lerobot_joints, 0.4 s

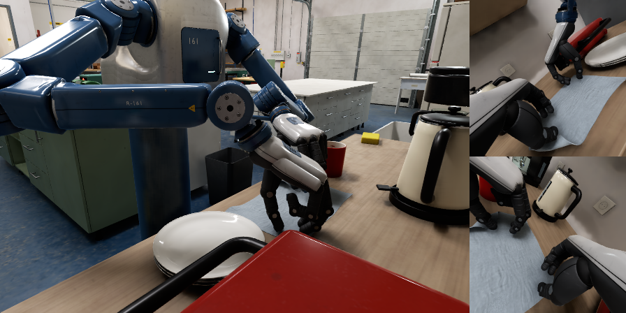R joints 48 56 -57 103 67 -54 2, 733 -278 21, 0 0 -100, 78 63 0, 29, tips 21 42 176, 34 92 178, 9 92 178, -14 58 94, -30 56 85. L joints 38 20 -65 116 1 -76 53, 658 -104 30, 29 -11 -95, -89 34 -31, 33, tips 22 -40 177, 34 -95 178, 9 -94 178, -14 -57 94, -30 -56 84. Torso joints 451. Camera 989 -747 344, -62 71 -32, 75 66 0
{"right_j1.pos": 48.2, "right_j2.pos": 56.2, "right_j3.pos": -57.5, "right_j4.pos": 103.2, "right_j5.pos": 66.9, "right_j6.pos": -54.2, "right_j7.pos": 1.9, "right_grip.pos": 21, "right_thumb_x.pos": 21.2, "right_thumb_y.pos": 41.6, "right_thumb_z.pos": 176.4, "right_index_x.pos": 33.8, "right_index_y.pos": 92.0, "right_index_z.pos": 177.8, "right_middle_x.pos": 8.7, "right_middle_y.pos": 91.9, "right_middle_z.pos": 177.7, "right_ring_x.pos": -14.2, "right_ring_y.pos": 57.6, "right_ring_z.pos": 93.8, "right_little_x.pos": -30.5, "right_little_y.pos": 55.6, "right_little_z.pos": 84.5, "left_j1.pos": 37.9, "left_j2.pos": 19.9, "left_j3.pos": -64.8, "left_j4.pos": 116.0, "left_j5.pos": 1.0, "left_j6.pos": -75.8, "left_j7.pos": 52.8, "left_grip.pos": 24, "left_thumb_x.pos": 21.7, "left_thumb_y.pos": -40.3, "left_thumb_z.pos": 176.7, "left_index_x.pos": 33.7, "left_index_y.pos": -94.8, "left_index_z.pos": 177.8, "left_middle_x.pos": 8.6, "left_middle_y.pos": -94.1, "left_middle_z.pos": 178.1, "left_ring_x.pos": -14.0, "left_ring_y.pos": -57.1, "left_ring_z.pos": 94.0, "left_little_x.pos": -30.4, "left_little_y.pos": -55.6, "left_little_z.pos": 84.4, "t1.pos": 451.4}

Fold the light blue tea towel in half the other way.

{"right_j1.pos": 47.8, "right_j2.pos": 56.3, "right_j3.pos": -57.5, "right_j4.pos": 103.0, "right_j5.pos": 66.9, "right_j6.pos": -53.4, "right_j7.pos": 1.4, "right_grip.pos": 26, "right_thumb_x.pos": 19.2, "right_thumb_y.pos": 35.6, "right_thumb_z.pos": 177.4, "right_index_x.pos": 33.9, "right_index_y.pos": 92.3, "right_index_z.pos": 177.9, "right_middle_x.pos": 9.7, "right_middle_y.pos": 92.9, "right_middle_z.pos": 177.7, "right_ring_x.pos": -14.2, "right_ring_y.pos": 57.6, "right_ring_z.pos": 93.8, "right_little_x.pos": -29.6, "right_little_y.pos": 55.6, "right_little_z.pos": 84.1, "left_j1.pos": 36.4, "left_j2.pos": 23.0, "left_j3.pos": -65.4, "left_j4.pos": 120.9, "left_j5.pos": 0.4, "left_j6.pos": -77.5, "left_j7.pos": 53.6, "left_grip.pos": 29, "left_thumb_x.pos": 20.6, "left_thumb_y.pos": -33.8, "left_thumb_z.pos": 176.9, "left_index_x.pos": 33.7, "left_index_y.pos": -94.0, "left_index_z.pos": 178.6, "left_middle_x.pos": 8.5, "left_middle_y.pos": -94.3, "left_middle_z.pos": 178.1, "left_ring_x.pos": -14.0, "left_ring_y.pos": -57.1, "left_ring_z.pos": 94.3, "left_little_x.pos": -30.2, "left_little_y.pos": -55.6, "left_little_z.pos": 84.7, "t1.pos": 449.9}
